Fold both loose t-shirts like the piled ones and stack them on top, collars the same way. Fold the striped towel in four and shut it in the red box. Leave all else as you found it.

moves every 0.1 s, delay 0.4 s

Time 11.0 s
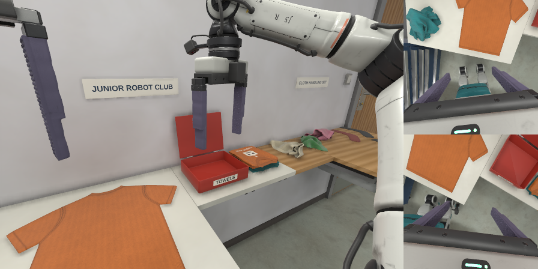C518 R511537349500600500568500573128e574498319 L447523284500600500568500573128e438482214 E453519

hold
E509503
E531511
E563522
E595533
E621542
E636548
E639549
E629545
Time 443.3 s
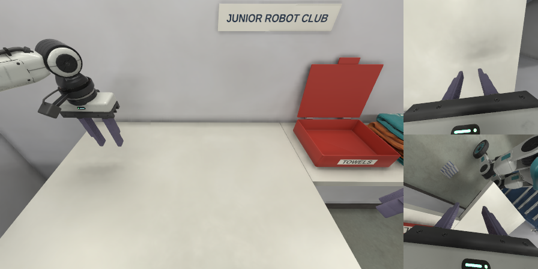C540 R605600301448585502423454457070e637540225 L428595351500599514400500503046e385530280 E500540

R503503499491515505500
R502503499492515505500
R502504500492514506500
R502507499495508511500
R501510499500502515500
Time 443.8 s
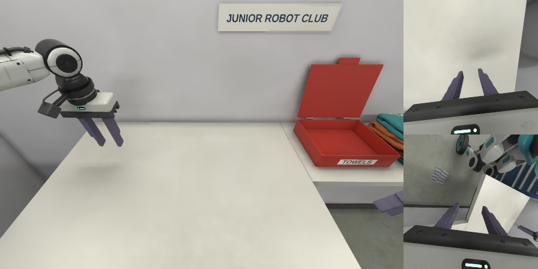C540 R606602301440580504420440489070e637540224 L428595351500599514400500503046e385530280 E500540

R501511499502500516500
R501511499502500517500
R501511499502500517500
R502512499502500516500
R502511500501500516500e495510532
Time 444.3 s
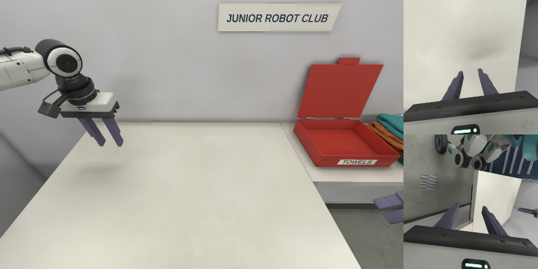C540 R607605300428569508432427507070e637541225 L428595351500599514400500503046e385530280 E500540

R501510500501500515500e493514534
R501506501502500509500e494510519
Re498504506
hold
hold
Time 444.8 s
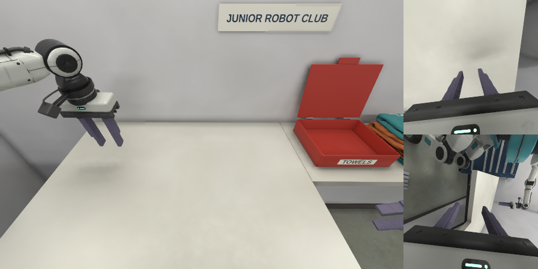C540 R608612300410542509458409505070e635545238 L428595352500599514400500503046e385530280 E500540

R502493499499501494500
R504485498498502488500
R505482497498503486500
R506483497498502486500
R506483497498502486500
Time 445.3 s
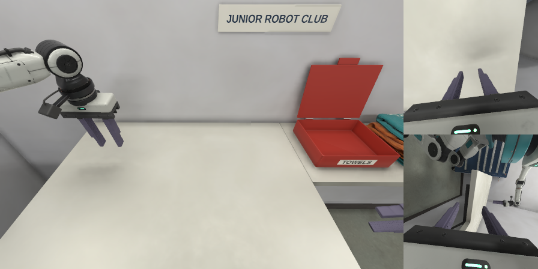C540 R608613300407535510465406504070e634546241 L428596351500599514400500503046e385530280 E500540

R506483497498502486500
R506483497498502487500
R505484497498503487500
R501484495497505487500
R497484494496507488500
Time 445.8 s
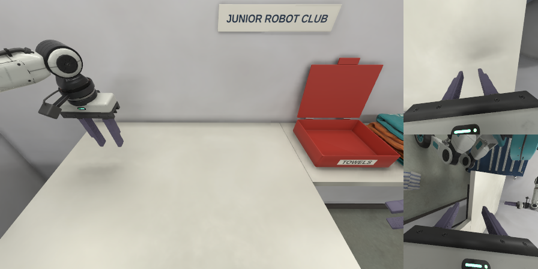C540 R611604298420559512441420509070e636541223 L428596351500599514400500503046e385530280 E500540

R495484494496508489500e497504482
R495484494496509489500e498504486
R496485493495509489500e498502489
R495485492495509490500 L500500500
R495484493496509490500
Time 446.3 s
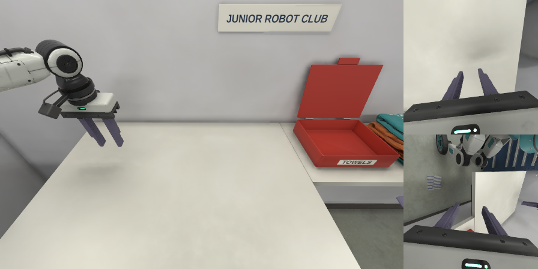C540 R612595296437576514426436518070e636541214 L428596352500599514400500503046e385530280 E500540

R496485493496508489500
R495485494495508489500
R495486494495508490500
R497491496497505494500
R500497499499502498500
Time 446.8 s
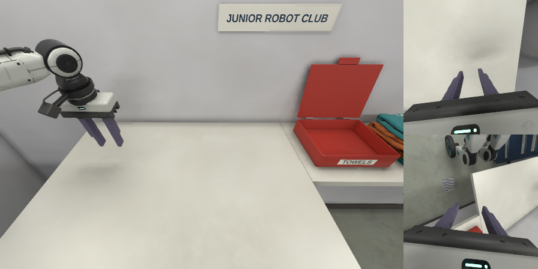C540 R609586292460590517418457538070e635542207 L428596352500599514400500503046e385530280 E500540

R500500500
hold
hold
hold
R489497504500502500480 L503496494499492499486
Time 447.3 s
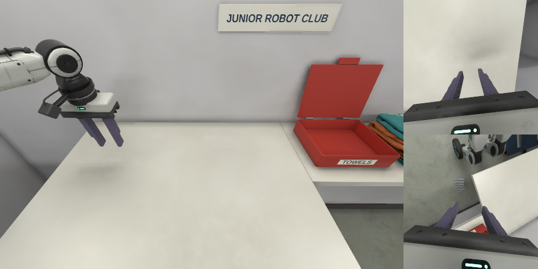C540 R608581290474595516418469548070e635541209 L428596351500599514400500503046e385530280 E500540

R479494508500505500500 L506491488499485497500
R475492510500506500500 L507489486499482497500
R475492510500506501500 L507490485498482497500
R475493510500506501500 L508490485498482497500e497492495
R475493510500506501500 L508490485498482497500
R475492510500506501500 L507490486498483497500
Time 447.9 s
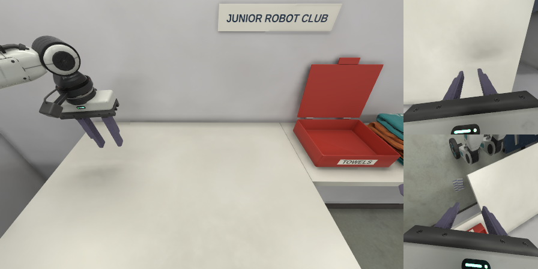C540 R602579292474595517420469552070e636541211 L430593348501599513401503488033e384529280 E500540

R475492511500506501500 L507491486498483496500
R475493511500506501500 L507490486498482496500
R475493510500506500500 L508490485498482497500
R475492510500506500500 L508490485499482497500
R475492510500506501500 L507490486499483497500
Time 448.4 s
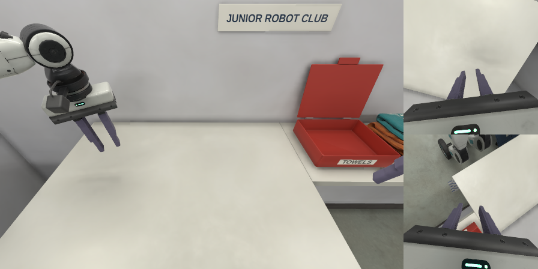C540 R587574298476595520428469562050e636538224 L435587339503599510413508452032e382526276 E500540

R475492510500507501500 L507490486498483497500
R475493510500507501500e494490526 L508491486498482497500e498493495
R475493510500506501500 L507491486498482497500e498492495
R476492510500506501500 L507490485498483497500
R475493510499506500500 L508490485498483496500
